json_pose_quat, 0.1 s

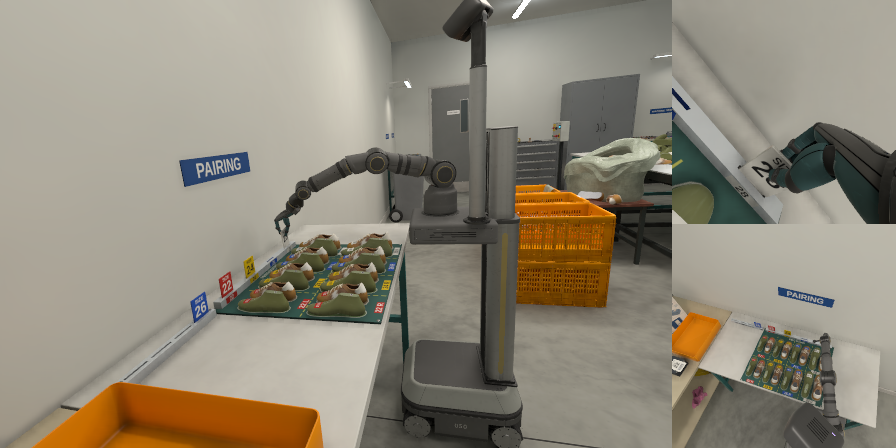R 706 130 85, 4 -10 -99, 100 0 4, 1, tips 13 32 104, 18 45 106, 3 46 105. Base. Camera 96 1428 464, 27 -93 -24, -96 -25 -9
{"arm": {"position": [0.706, 0.130, 0.085], "rotation": [0.050, 0.707, 0.705, -0.023], "gripper": 0.001, "thumb": [0.013, 0.032, 0.104], "index": [0.018, 0.045, 0.106], "middle": [0.003, 0.046, 0.105]}, "base": [0.000, 0.000, 0.000]}

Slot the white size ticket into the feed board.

{"arm": {"position": [0.703, 0.134, 0.086], "rotation": [0.063, 0.710, 0.701, -0.018], "gripper": 0.000, "thumb": [0.014, 0.036, 0.103], "index": [0.018, 0.041, 0.104], "middle": [0.003, 0.044, 0.104]}}
